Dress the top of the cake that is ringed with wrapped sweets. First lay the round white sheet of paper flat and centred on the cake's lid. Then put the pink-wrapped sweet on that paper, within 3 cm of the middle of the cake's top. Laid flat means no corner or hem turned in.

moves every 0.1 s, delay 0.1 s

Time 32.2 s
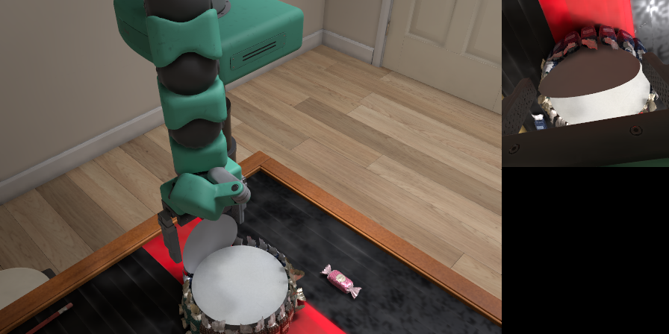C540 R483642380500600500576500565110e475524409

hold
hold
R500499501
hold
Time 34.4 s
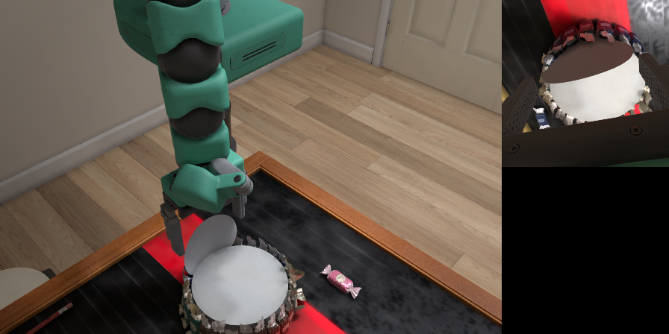C540 R482637381500600500577500564104e475520410

R500498499500549501500
R500498499500551501500e507500499
R500499499500550500500
R500499500500549500500
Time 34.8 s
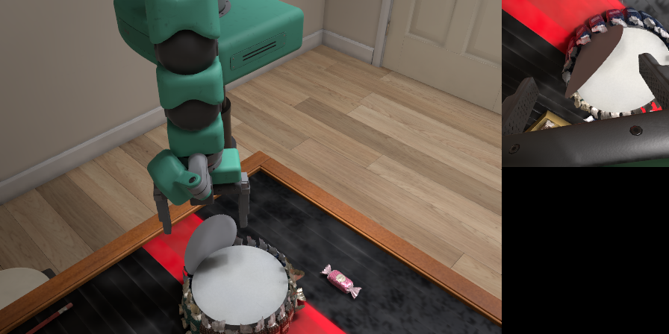C540 R482636381500600500600500501104e477518411

R500499500501549500500
R500498500500546500500
R499498500500528501500
R500499500500509500500
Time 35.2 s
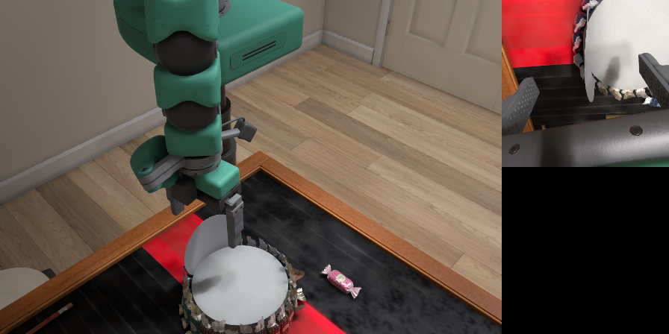C540 R482636381500600500575499434104e480518412

hold
R500499500
R501498500500500501497
hold
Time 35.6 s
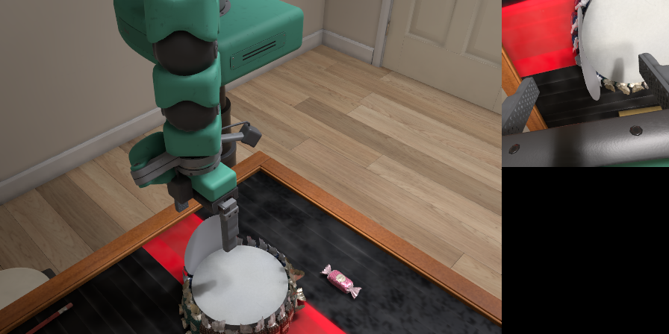C540 R482636381501600500569499428104e481519412

R500499501
R500499501500499500497
R500499500
R500499500500500500497
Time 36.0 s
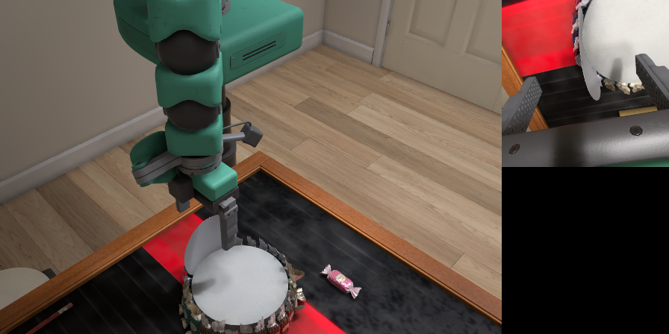C540 R482636381500600500570500428098e481519412

hold
R500499500500500500497
hold
R500498500500500500497
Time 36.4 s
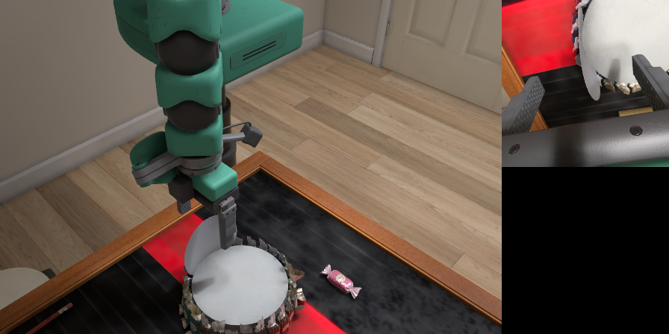C540 R482636381500600500570500428092e481519412

hold
R501499501500500500497
hold
R500499500500500500497
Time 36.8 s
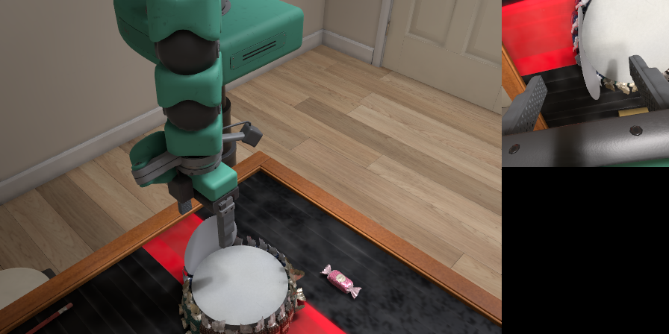C540 R482636381500600500570500428086e481519412

hold
R500499500500500500497
hold
R500499500500500500497
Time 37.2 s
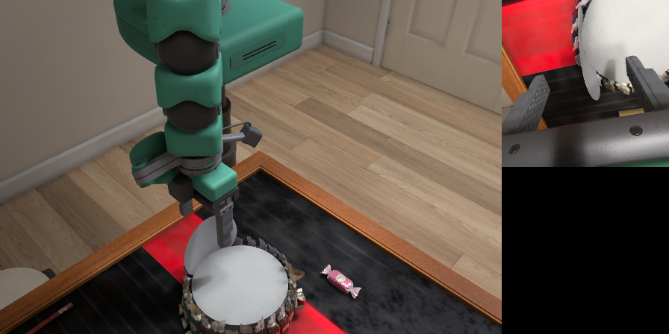C540 R482636381500600500570500428080e481519412

hold
R500498501500500500497
hold
R501499500500500500497
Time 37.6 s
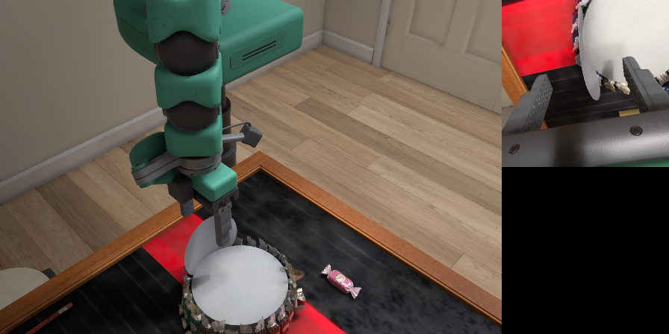C540 R482636381500600500570500428074e481519412

hold
R500499500500500500497
hold
R500499500500500500497
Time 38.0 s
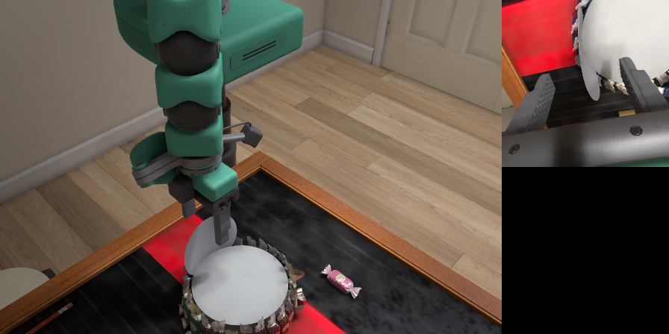C540 R482636381500600500570500428068e481519412

hold
R500499501500500500497
hold
R501498500500500500497
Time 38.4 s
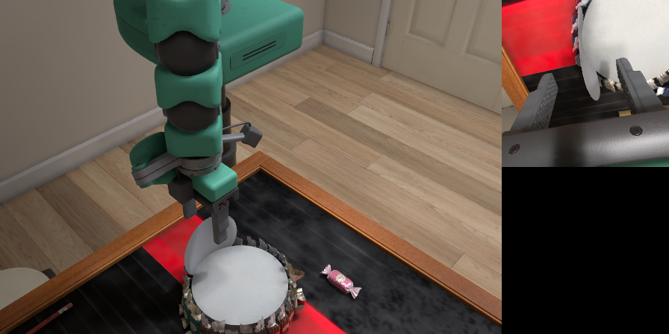C540 R482636381500600500570500428062e481519412

hold
R500499500500500500497
hold
R500499501500500500497
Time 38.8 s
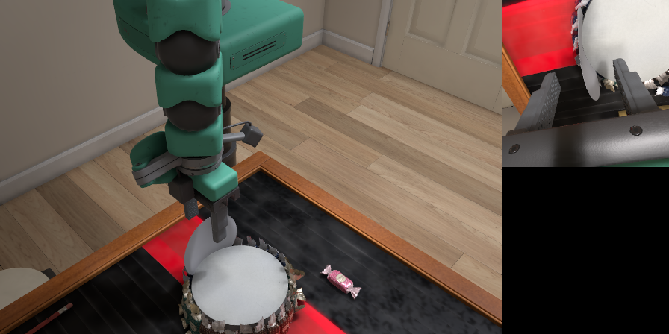C540 R482636381500600500570500428056e481519412

hold
R500499500500500500497
hold
R500499500500500500497
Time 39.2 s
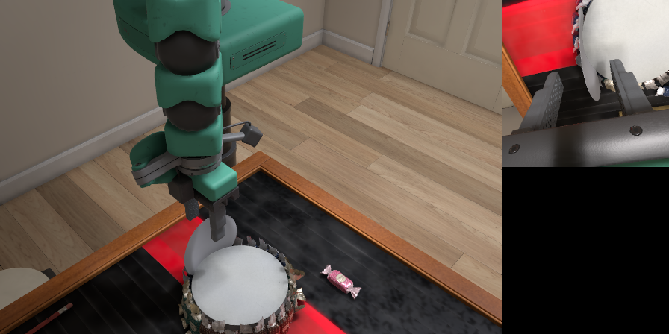C540 R482636381500600500570500428050e481519412

hold
R501498500500500500497
hold
R500499501500500500497
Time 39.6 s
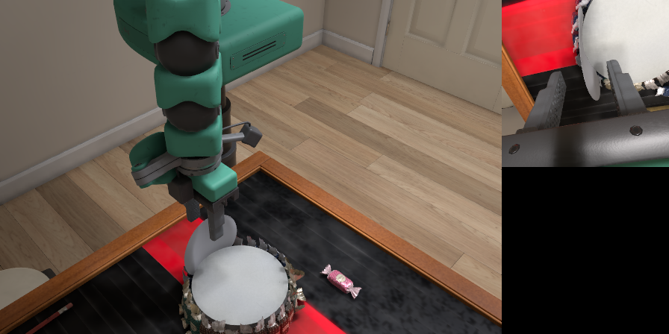C540 R482636381500600500570500428044e481519412

hold
R500499500500500500497
hold
R500499500500500500497
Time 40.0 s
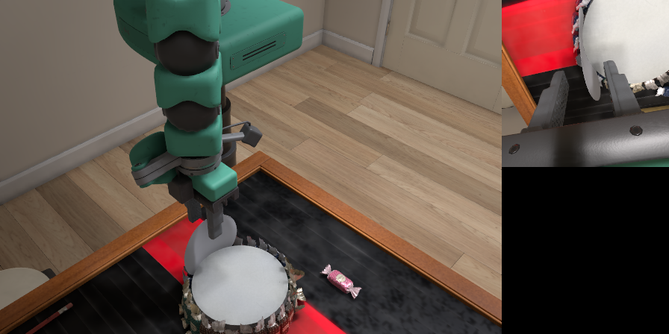C540 R482636381500600500570500428038e481519412

hold
R500499500499500500497
hold
R501498501500500500497
